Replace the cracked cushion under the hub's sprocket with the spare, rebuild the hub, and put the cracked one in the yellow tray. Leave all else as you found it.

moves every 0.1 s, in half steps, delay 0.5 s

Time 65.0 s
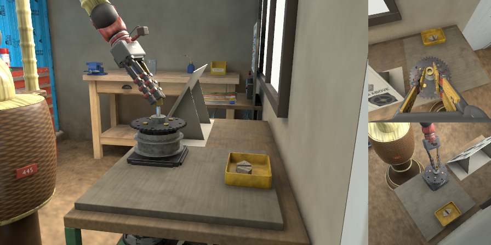C515 R478540471556580476460500408022e377401477

R498508498
R498508498
R496508501
R496508501
R498508500
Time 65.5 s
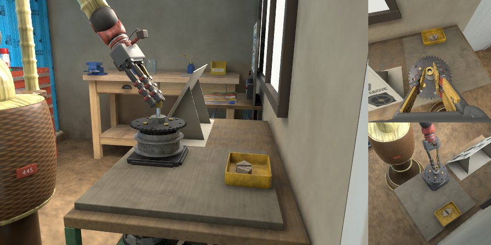C515 R478542471556579475461499408022e377403477

R498508498
R498508498
R496508499
R496508499
R498506500
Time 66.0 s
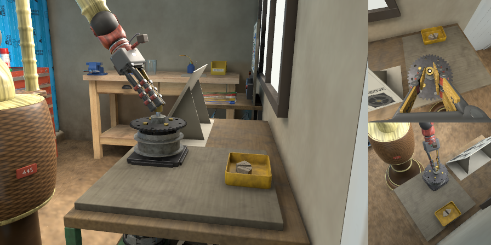C515 R478545471556579475461499408022e379405477

R498502500
hold
hold
R498500498502500500540
hold
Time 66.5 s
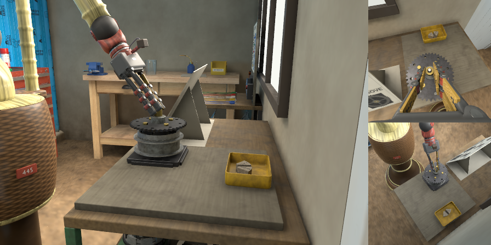C515 R478548471556579476461499408022e380407477

hold
hold
hold
R496500499
hold
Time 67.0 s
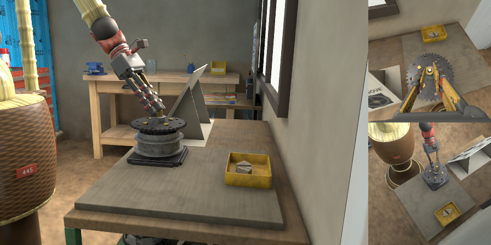C515 R478548471556579476461500408022e380407477

hold
hold
hold
R498490498
R498480498
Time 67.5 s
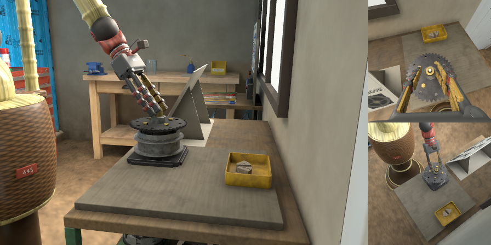C515 R478549471556579476461500408053e380407477

R496462501
R494442501
R485428505
R469424510
R454428517
